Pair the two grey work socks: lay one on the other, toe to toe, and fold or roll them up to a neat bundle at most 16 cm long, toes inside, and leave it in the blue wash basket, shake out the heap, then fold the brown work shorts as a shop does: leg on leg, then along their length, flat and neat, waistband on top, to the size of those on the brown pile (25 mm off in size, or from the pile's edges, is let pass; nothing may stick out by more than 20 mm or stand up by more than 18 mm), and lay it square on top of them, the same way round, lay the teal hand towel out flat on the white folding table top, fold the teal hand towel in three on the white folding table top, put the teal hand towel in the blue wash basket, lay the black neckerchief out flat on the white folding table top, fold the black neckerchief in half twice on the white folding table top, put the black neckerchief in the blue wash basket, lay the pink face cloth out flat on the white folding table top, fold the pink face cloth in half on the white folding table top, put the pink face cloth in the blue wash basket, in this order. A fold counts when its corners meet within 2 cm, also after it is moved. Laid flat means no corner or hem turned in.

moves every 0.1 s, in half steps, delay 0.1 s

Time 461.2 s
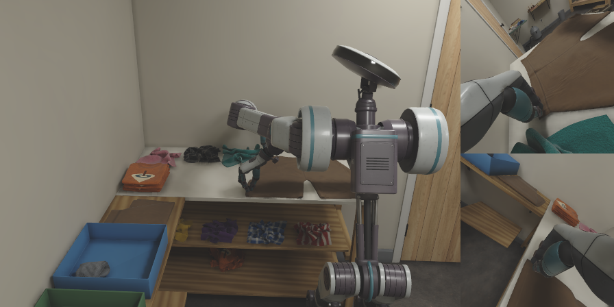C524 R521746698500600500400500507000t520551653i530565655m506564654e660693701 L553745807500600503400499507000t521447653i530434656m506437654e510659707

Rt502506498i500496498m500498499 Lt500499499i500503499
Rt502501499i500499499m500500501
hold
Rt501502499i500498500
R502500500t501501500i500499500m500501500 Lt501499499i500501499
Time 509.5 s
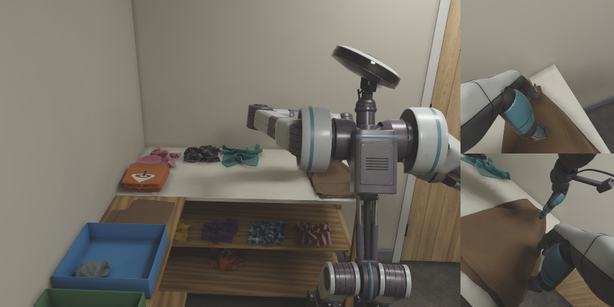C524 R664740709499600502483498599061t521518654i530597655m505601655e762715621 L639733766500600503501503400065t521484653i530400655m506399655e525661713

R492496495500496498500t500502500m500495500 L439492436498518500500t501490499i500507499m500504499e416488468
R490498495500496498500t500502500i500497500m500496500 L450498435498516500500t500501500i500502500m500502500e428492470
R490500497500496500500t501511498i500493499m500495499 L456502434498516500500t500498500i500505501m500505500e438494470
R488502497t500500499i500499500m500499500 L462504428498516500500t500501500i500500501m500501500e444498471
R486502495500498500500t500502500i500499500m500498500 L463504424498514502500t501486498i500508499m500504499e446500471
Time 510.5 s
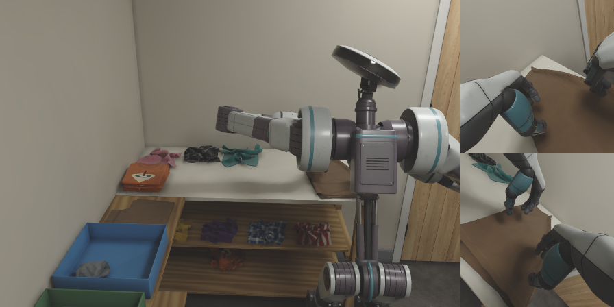C524 R657739706499600502477498597050t522523653i530593654m506593654e759718623 L617733728501600503474503404050t521477653i530408655m506406654e494660697

R484504497498498500500 L478518432498514500500e466508473
R484506497 L483520440498512500500
R486510497500498500500 L486522451498510502500
R488522495 L489536461498506502500
R490530495 L494544473500504500500
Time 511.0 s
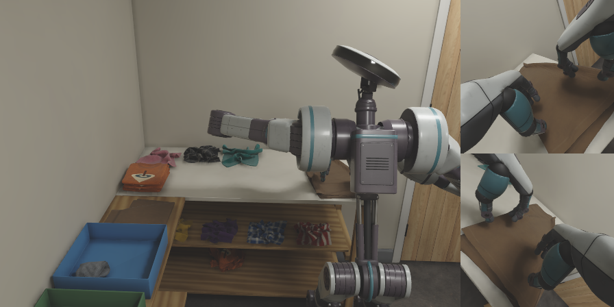C524 R653741705499600502476498597050t522523653i530593654m506593654e756720624 L612739712500600502463502407050t521477653i530407654m506406654e488664691

R492532495 L496546482e497526492
R496524500 L497534490e502518496
R498512500 L500518496e502508500
L500508498
hold
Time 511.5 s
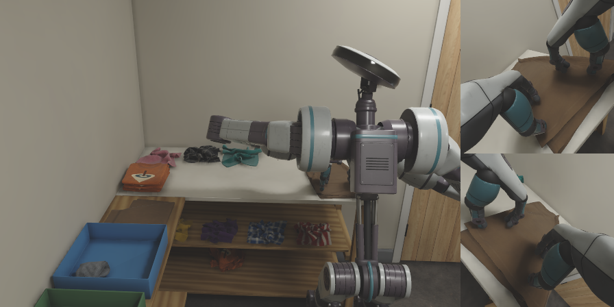C524 R652747704499600502476498597050t522523653i530593654m506593654e755722622 L611747709500600502462502407050t521477653i530407654m506406654e488669690

hold
hold
R500504500 L500502500
R502508500 L500506500
R502510500 L500508500
R500508500 L500508500498498500500
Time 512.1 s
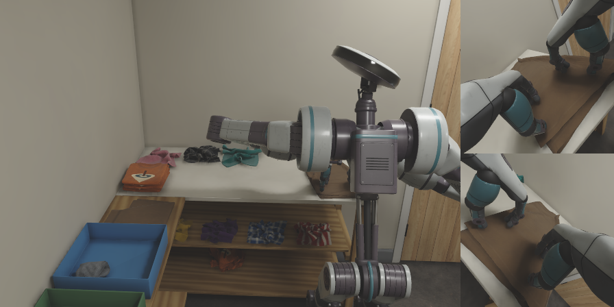C524 R652748704499600502476498597050t522523653i530593654m506593654e755723622 L611748709500600502462502407050t521477653i530407654m506406654e488669690

R500508500 L500506500
R500508502 L500506500
hold
R500502500
hold
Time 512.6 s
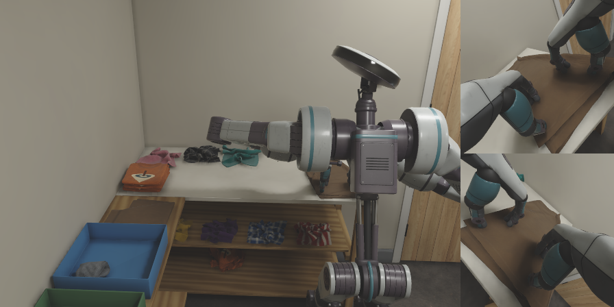C524 R652750705499600502476498597050t521523653i530593654m506593654e755723621 L611749709501600501463501407050t521477653i530407654m506406654e488670690

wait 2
R500502500 L502502500
R500504500 L502504498
R502504500 L504504496502502500500
R504504500500498498500 L507502495
R506502499 L507502493
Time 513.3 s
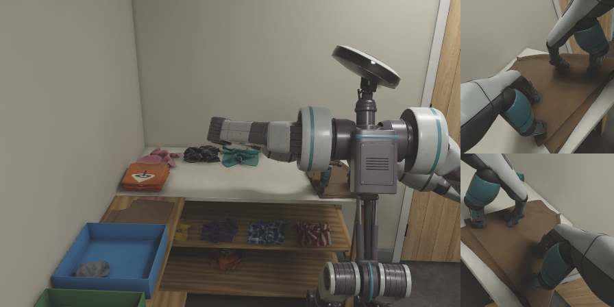C524 R652750705500600502475498597050t522523653i530593654m506593654e756723621 L612750708500600502462502407050t521477653i530407654m506406654e488671690

R508502499500500500500 L509502491
R510502497t499500500 L509502489t501500500
R510502497 L509500489t501501500
R508502497 L507500491
R506502497 L505502492t501501500
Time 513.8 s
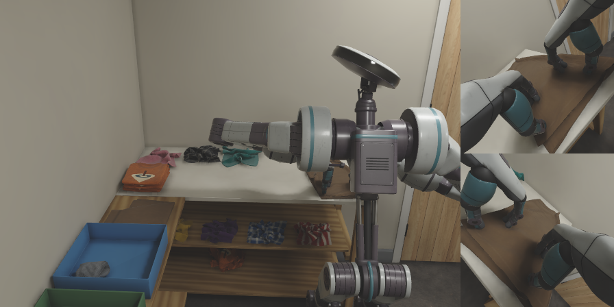C524 R654750704500600502475498597050t522523653i530593654m506594654e757721619 L614750706500600502462502407050t521477653i530407654m506406654e490672691

Rt499499500 Lt501501500
Rm500499500
Lt501502500
Ri500500501
Rt499498500
hold
Ri500499500
Rt499498500
hold
R500500500 L500500500t501502500
R500498500i500500499 L500498500498498498500
R500498498 L500498498e500494502
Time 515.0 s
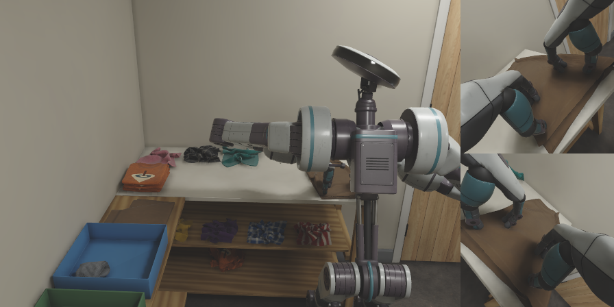C524 R655750704500600502475498597050t521522653i530593655m506593654e758721619 L614750705501600502463502407051t522478653i530407654m506406654e490673691

R502498498 L502500496
R504500498 L505500492
R506500497e510488497 L507500491
R508500497 L509500487t500500501
R510500497 L509500487
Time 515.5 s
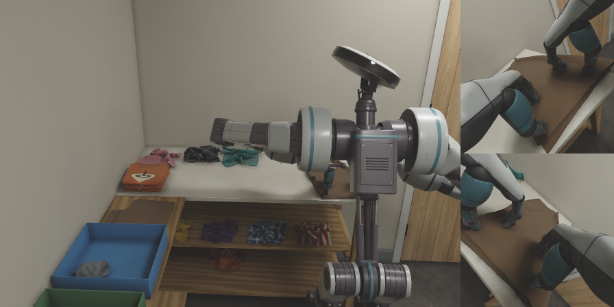C524 R656750703500600502475498597051t521522653i530593654m506593654e760719618 L615750703501600501463502407052t522478653i530407654m506406654e492673692

R508500497t500500501 L509500489t499499500
R506500499m500501500 L507500491
hold
hold
Rt500500499
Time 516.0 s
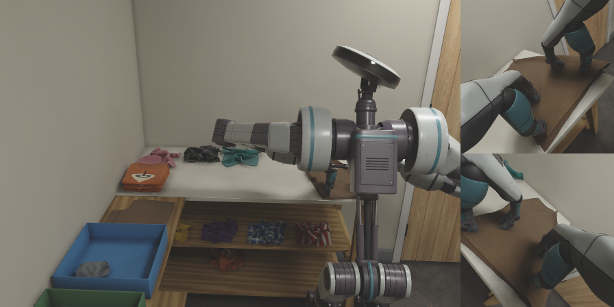C524 R657750703500600502475498597051t521522653i530593654m506594654e761718617 L617750701501600501463502407050t521477653i530406654m506406654e493674693

hold
Li500501500
hold
Rt500501500
hold
Lt500501500i501502500
R502500498 L502500498
R504500496 L503500494
R506502497 L505500492i500501500
R506502497 L507500491
R508500497t500499500 L509500489502502502500
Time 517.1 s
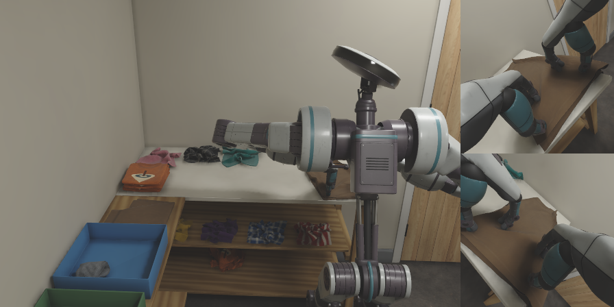C524 R658750702500600502475498597050t521523653i530593654m506594654e762717616 L618750700501600501463502407051t521477653i530407655m506406654e494675693

R508500497 L507500489
R506502497 L507500491i499501500
R504502496
L502500496
R502500500
